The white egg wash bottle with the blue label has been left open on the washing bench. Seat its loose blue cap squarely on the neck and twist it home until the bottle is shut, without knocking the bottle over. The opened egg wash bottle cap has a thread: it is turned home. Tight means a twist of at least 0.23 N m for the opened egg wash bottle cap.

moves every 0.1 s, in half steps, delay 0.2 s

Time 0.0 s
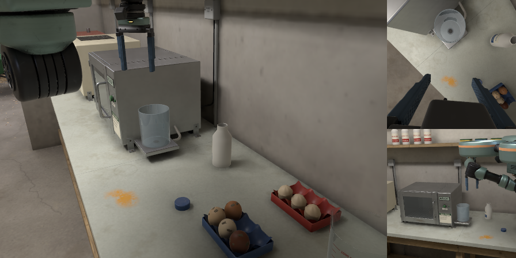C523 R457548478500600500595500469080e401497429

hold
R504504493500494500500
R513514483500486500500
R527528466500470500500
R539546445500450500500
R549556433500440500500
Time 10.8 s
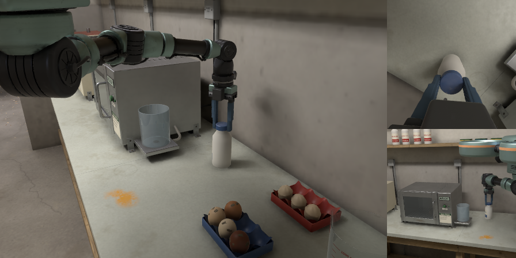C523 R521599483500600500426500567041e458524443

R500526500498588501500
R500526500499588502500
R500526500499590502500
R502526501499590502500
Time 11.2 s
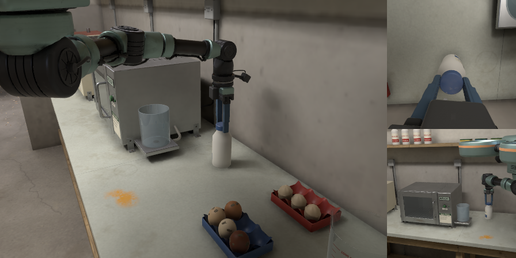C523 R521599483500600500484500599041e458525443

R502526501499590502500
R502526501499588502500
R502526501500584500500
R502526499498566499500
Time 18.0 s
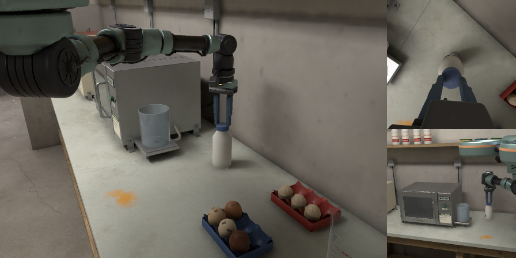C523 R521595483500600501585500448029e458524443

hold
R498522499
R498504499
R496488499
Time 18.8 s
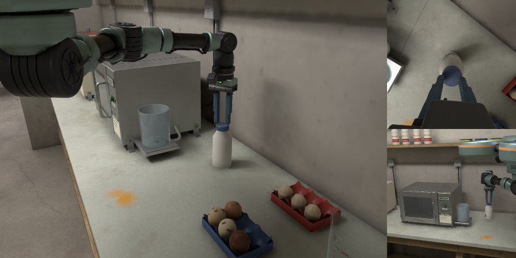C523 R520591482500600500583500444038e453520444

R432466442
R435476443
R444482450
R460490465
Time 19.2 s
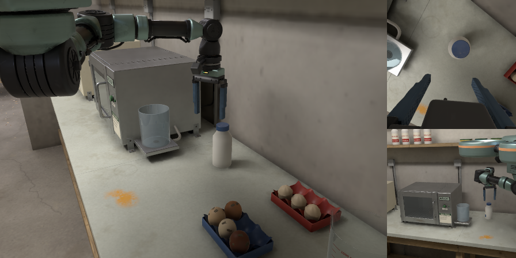C523 R506582470500600501583500444080e433514445

R477496479
R490498491
hold
hold
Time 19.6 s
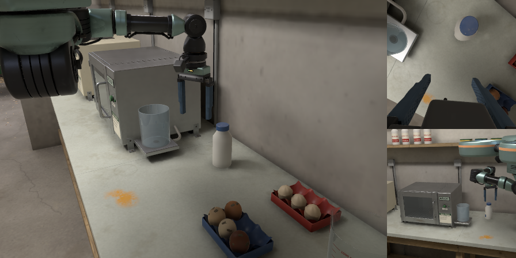C523 R498580464500600500583500444080e426512443

hold
hold
hold
hold
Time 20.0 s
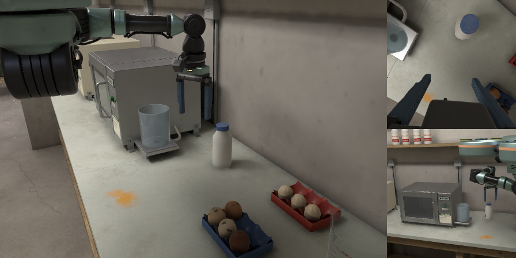C523 R498579464500600500583500444080e426512443

hold
hold
hold
hold
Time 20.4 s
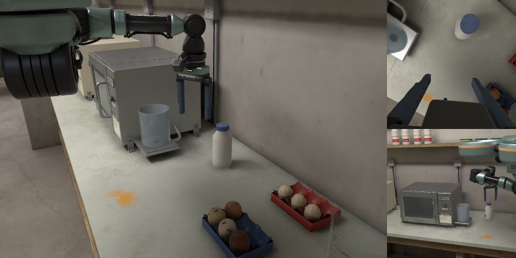C523 R498579464500600500583500444080e426512443

done
